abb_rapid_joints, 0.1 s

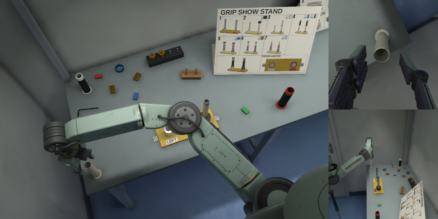R joints -21 112 -98 66 -67 93 26, 583 508 951, 0 -1 -100, -87 50 0, 50. Torso joints 618. Base. Camera 188 280 1893, 47 -10 -88, -32 -94 -6
MoveAbsJ [-21.1,112.1,-97.5,65.8,-66.6,92.8,25.8], vmax, fine, tool0;
g_MoveTo 49.6;
Set_torso [617.8];
Set_base [0.0,0.0,0.0];

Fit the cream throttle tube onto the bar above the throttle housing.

MoveAbsJ [-19.8,111.4,-97.8,68.0,-67.2,91.2,26.2], vmax, fine, tool0;
Set_base [0.0,0.1,0.0];
